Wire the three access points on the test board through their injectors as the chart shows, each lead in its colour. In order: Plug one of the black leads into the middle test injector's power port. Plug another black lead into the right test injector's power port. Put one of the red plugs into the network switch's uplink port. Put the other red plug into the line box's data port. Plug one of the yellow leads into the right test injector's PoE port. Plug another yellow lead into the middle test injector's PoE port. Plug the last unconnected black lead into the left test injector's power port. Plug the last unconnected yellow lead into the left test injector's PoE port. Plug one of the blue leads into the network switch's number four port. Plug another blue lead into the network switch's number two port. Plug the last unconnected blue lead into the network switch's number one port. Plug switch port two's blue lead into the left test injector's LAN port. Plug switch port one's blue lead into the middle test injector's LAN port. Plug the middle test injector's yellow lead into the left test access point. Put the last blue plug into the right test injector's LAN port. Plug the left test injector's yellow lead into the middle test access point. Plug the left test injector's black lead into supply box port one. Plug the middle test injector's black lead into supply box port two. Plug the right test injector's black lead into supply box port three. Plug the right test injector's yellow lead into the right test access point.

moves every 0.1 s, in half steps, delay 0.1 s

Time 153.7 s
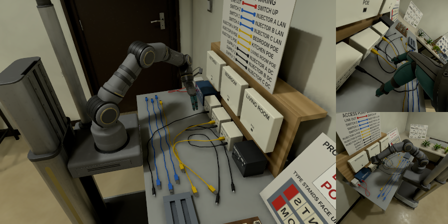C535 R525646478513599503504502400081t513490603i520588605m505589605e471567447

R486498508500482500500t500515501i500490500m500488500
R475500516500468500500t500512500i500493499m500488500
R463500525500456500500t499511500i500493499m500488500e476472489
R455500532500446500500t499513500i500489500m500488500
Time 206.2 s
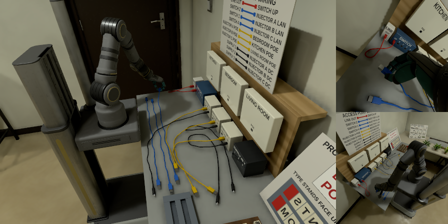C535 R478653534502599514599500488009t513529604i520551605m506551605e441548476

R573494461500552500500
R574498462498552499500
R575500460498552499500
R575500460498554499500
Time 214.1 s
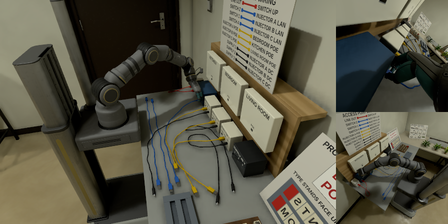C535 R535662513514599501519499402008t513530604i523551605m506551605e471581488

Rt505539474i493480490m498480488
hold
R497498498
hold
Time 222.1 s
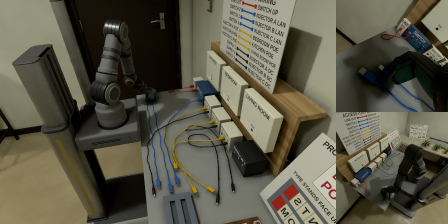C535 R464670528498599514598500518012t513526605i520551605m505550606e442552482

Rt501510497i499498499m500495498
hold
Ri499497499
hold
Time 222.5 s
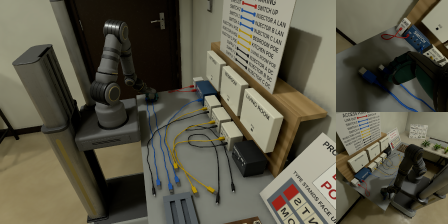C535 R464670528498599514598500518011t513527604i520551605m506550605e442552483

Rt500507498
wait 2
R500494500t501512496i499494498m499493497
R502488501500502500500t501516494i499492497m499491496
R502474501500504500500t501517494
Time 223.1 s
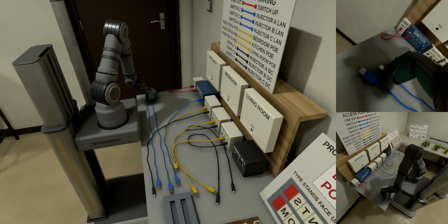C535 R464670528498599514598500518010t513527604i519551605m506550605e442552482

R505462498500510500500
R513450498500518500500
R523442497500526500500
R536440497500536500500
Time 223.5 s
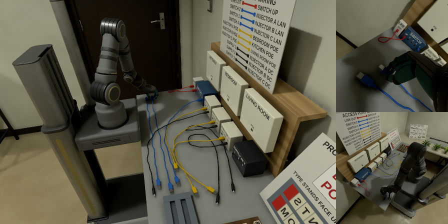C535 R465664528499599514599500512010t513528604i520550605m505549605e439549478

R546444496500544500500
R557456497500550500500
R565468495500552500500
R572482495500552500500
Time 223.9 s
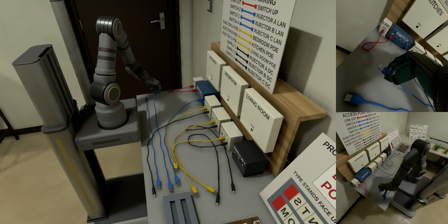C535 R472654528502599514599500487010t513528604i520550605m505549605e438546473

R576492495500552500500
R581496495500552500500
R581498495500552500500
R581498495500552500500
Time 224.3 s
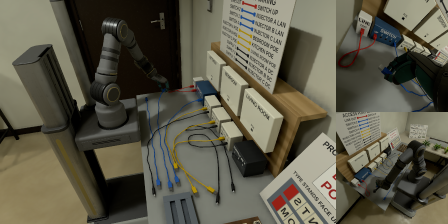C535 R486652527506599513589500455010t513528604i520550605m505549605e443550477

R581500495500550500500
R583500496500550500500
R581502495500552500500e551546528
R578506496501552498500e551552528
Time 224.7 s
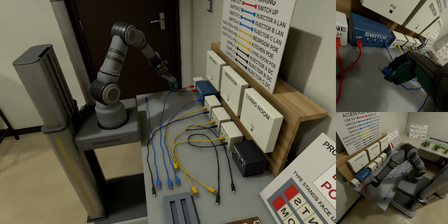C535 R500652526510599510570500429010t513528604i520550605m505549605e451556483

R574510496501552498500
R568516497499548497500
R563522499500544500500
R553530500500536500500
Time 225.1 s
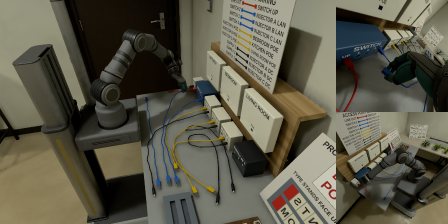C535 R514653526513599506544500410010t513528604i520550605m505549605e460566488

R543534501500530500500
R533534503501524498500
R526530503501518498500
R518522501501512498500
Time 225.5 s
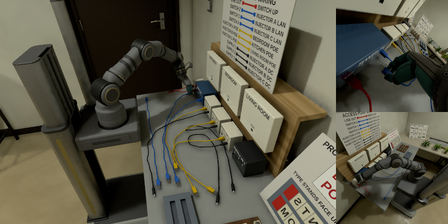C535 R522659526513599503524499403010t513528604i520550605m505549605e466579492

R511514501
hold
R503502499500502500500
hold
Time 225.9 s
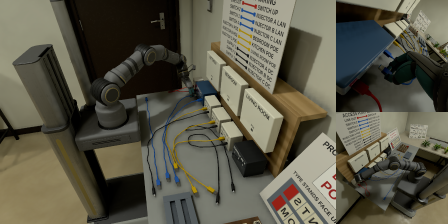C535 R525663526514599502519499402010t513528604i520550605m505549605e468584494

hold
hold
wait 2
Rt501515495i499493498
R504498500502498501500t501512496i499494498m500493497
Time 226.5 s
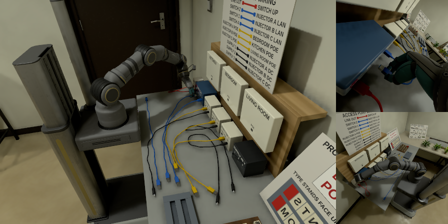C535 R525663526514599502518499402010t513528604i520550605m505549605e468584494

R507498499503496499500t501511497i499495499
R512498500503494499500t501510498i500496499m500494498
R513498498501494498500t501509498m499495498
R513498498500496500500
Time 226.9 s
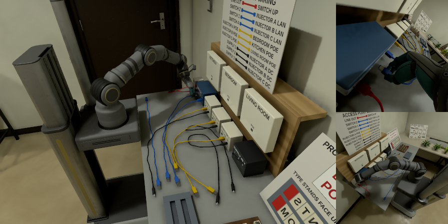C535 R526663527514599503520500402010t513527604i520550605m506550606e468584494

R510498499i499497499
R510498499t501508498
R509498500
R507500499m500495498
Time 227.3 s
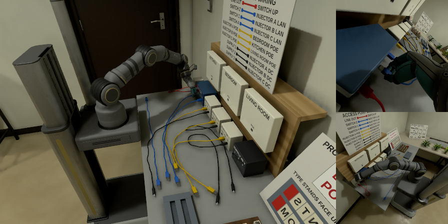C535 R528662527514599503522500402011t513527605i520550605m505550606e468585494

R507498499
R507498499
R507498499
R509500500
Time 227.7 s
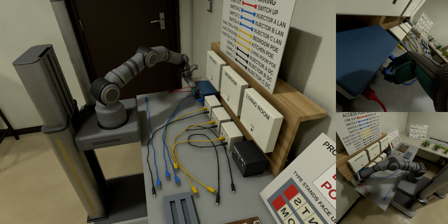C535 R529662527514599503521500402011t512527605i520550605m505550606e469586494

R501500498
hold
hold
hold
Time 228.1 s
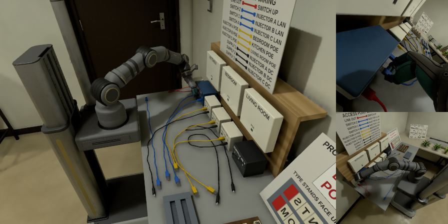C535 R529663527514599503522500402011t512527605i520550605m505550606e469587494

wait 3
R497498498
R495498497t503508498
R489498496
R482498495
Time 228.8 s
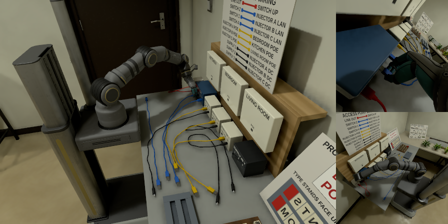C535 R529662527514599503522500402011t512527605i520550605m505550606e469586494

R478498494
R478498494
R484498496
R490500497
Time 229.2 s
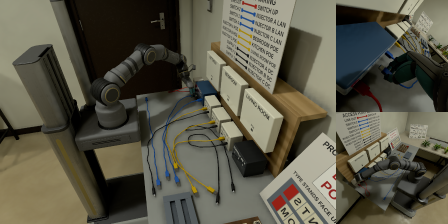C535 R526662526514599503522500402011t513527605i520550605m505549605e467582493

R495500497
hold
hold
R501498498
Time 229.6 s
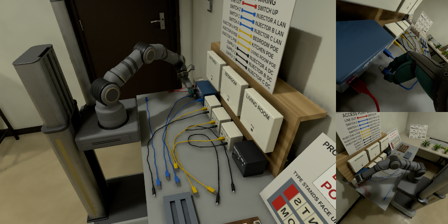C535 R524662526514599503522500402011t513527605i520550605m505549605e467581493

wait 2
R504498500500498500500
R507496499500494500500
R512496500499492502500
R512496500499492502500
R511498501
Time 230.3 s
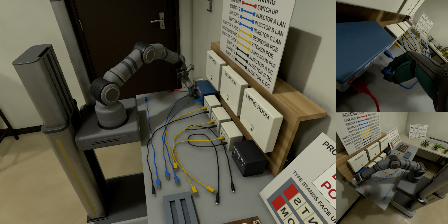C535 R525662526514599503524500403011t513527605i520550605m505549605e467581493

R511498501
R512498500
R512498500
R510500499
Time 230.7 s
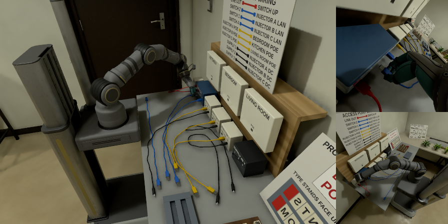C535 R527662527513599503526500404011t513527605i520550605m505549605e468583493

R509498500
R509498500
R509498500
R507500499
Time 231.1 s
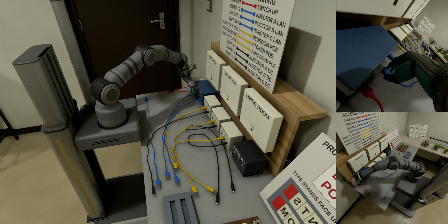C535 R529662527513599503526500404011t513527605i520550605m505549605e468585494

R507500499
R507498499
R501500498
hold
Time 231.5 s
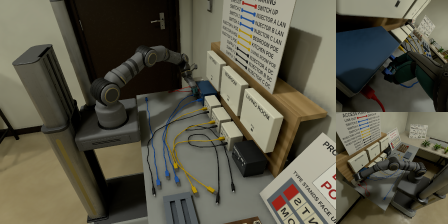C535 R530662527513599503526500403011t512527605i520550605m505549605e469586494

hold
R501498498
hold
hold
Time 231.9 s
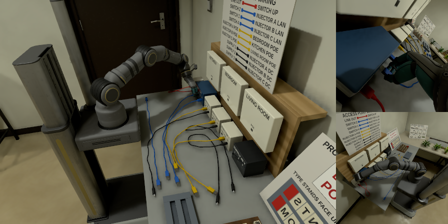C535 R529662527513599503526500404011t513527605i520550605m505549605e468585494

R499498497
R495498497
R489498496
R482500495t501509497m500497499
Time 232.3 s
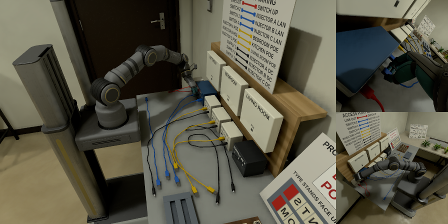C535 R529662527513599503526500404011t513527605i520550605m505549605e468585494

R480498495
R478498494
R482498495
R489500496
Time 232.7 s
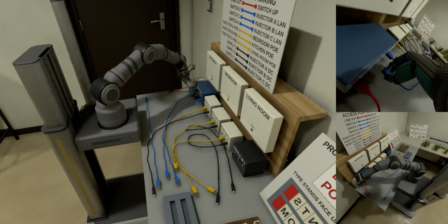C535 R526662526513599503526500404011t513527604i520551605m506550606e467582493

R495500497
hold
hold
hold
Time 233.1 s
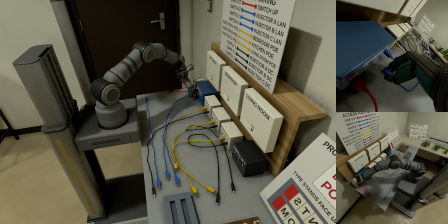C535 R524662526513599503526500404011t513527604i520551605m506550606e466580493

R506500497
R509504496
R512504495499500502500
R512506495
R511502497
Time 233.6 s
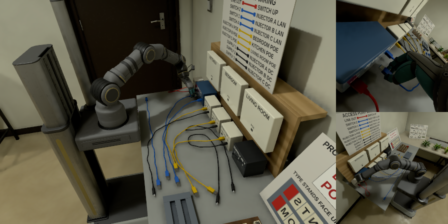C535 R526663526513599503526500404011t513527604i520551605m506550606e467581493

R512500500
R512498500
R512500500
R510500499
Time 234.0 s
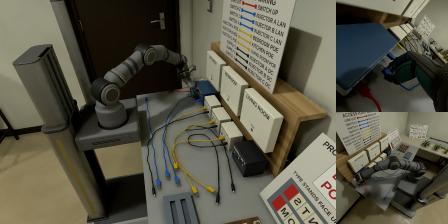C535 R528663526512599503526499404011t513527604i520551605m506550606e468583493

R509498500
R509498500
R507498499
R507500499
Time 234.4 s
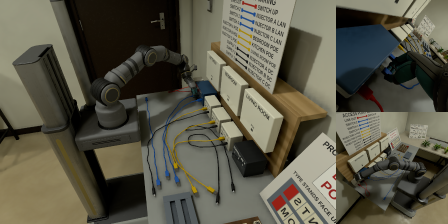C535 R529663526512599503526499404011t513527604i520551605m506550606e468585494

R507500499t501508498m499496498
R507500499
R510498499
R510498499
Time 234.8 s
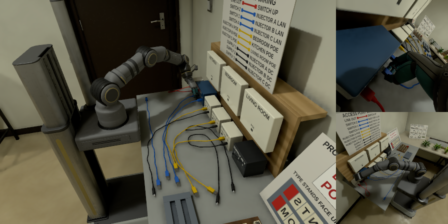C535 R530663526512599503526499404011t512527604i520550605m505550606e469586494

R510498499
R499500497
Rt504508498i500497499
R498500499
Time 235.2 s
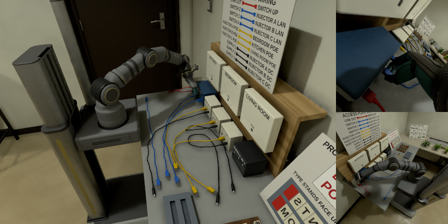C535 R531663526512599503526499404011t511527604i520550605m505550606e469587494

hold
hold
hold
Rt504513496i499495498m500493497
Rt505526488i498488495m500487493
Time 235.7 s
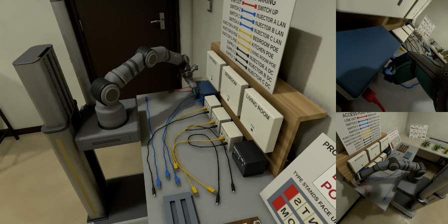C535 R530663526512599503526499404011t512527604i520550605m505550606e469587494

R500498500t507538477i497481491m499481488
R502498501t507540475i496480491m499480488
R501498503m498479488
Ri500479490m499480488
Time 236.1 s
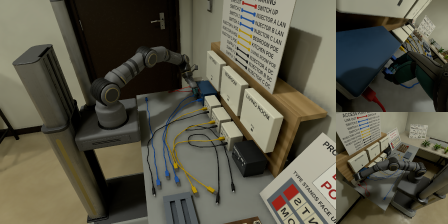C535 R530663527512599503526500404008t513529604i516550605m505549605e469587494

hold
R504500500
R508500502
R510500503500500500500
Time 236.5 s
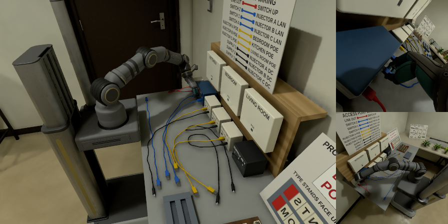C535 R530663527512599503526499403008t513529604i520550605m504549605e469587494

R511498504
R511498504
R511500504
R513500505
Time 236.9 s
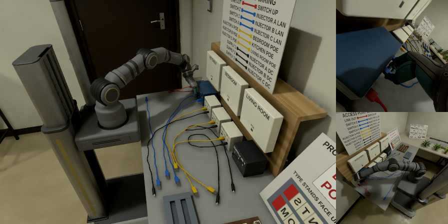C535 R531663527512599502526499403008t513529604i519550605m504549605e469589495

R513500505
R515500506
R517500507
R518500508
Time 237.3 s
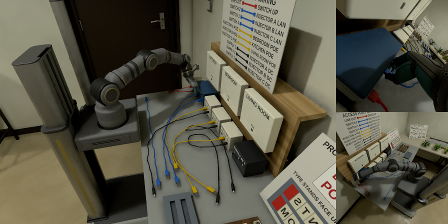C535 R532663527512599502526499403008t512529604i519550605m504549605e469591495

R517502507
R514500508
R516502509
hold
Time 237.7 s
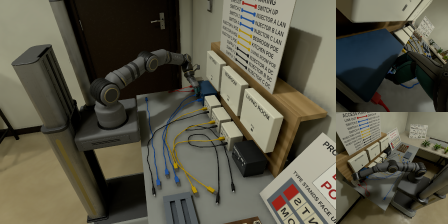C535 R533663528512599502525499403008t512530603i519550605m504549605e470593495

hold
hold
R510500506
R507500504
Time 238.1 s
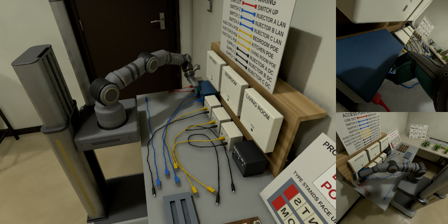C535 R533663528512599502525499403008t511530603i519551605m504549605e470594495

R503500502
R500500500
R498500499
R497500496
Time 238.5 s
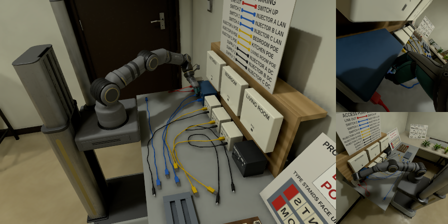C535 R533663527512599502526499403008t512529604i519550605m504549605e470592495

R497500496
hold
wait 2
R498498499t505538476i496479490
R497498498
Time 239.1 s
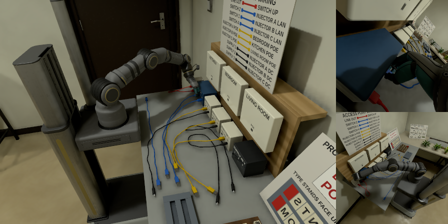C535 R533663527513599503526499404008t513529604i520550605m504549605e469590495

hold
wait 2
Rt501522491i497489496m500489495
Rt499500500i499500500m500499500
Rt500499500i500501500m500501500
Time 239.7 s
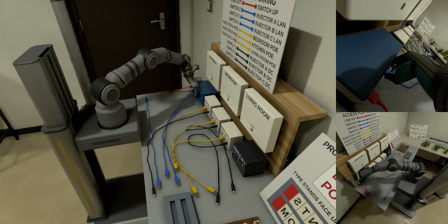C535 R532663527512599502526499403008t514529604i522550605m505549605e469589495

Rt500499500i500502500m499502500
Rt500499499m499502499
Rt500498499i500502499m500502499
Rt499496500i499504500m500504500
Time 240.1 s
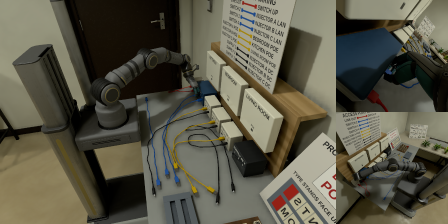C535 R532663527512599503526499403013t514526604i522553606m504552605e469589495

Ri499504500
Rt499498501i499502500m501502500
Ri499500500
Ri499499500
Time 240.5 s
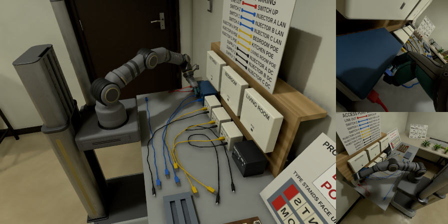C535 R532663527512599503526499403021t513523604i521556605m505555605e469589495

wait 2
R498494499
R497488498
R489476496
R481462494500496500500
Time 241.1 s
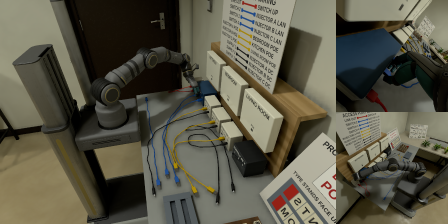C535 R532662527512599503526499403020t513523605i520556605m505555605e469588494

R465444492500490500500
R451432489500482500500
R430430486500472500500
R413438483499464502500
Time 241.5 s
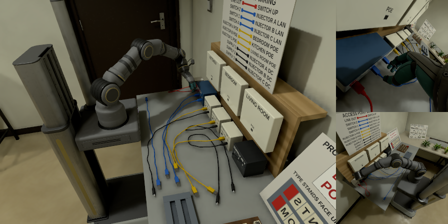C535 R525652526513599504533499406020t513523605i520556605m505555605e465576492

R397458483499456502500
R390478488499450502500
R385494493499444502500
R385502500501442503500
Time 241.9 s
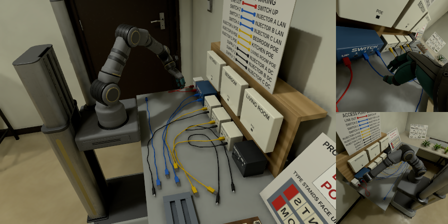C535 R506645524511599507559499419020t513523605i520556605m505555605e453558484

R391506505501440503500
R397508511502442501500
R402508516500440500500
R404508519500442500500
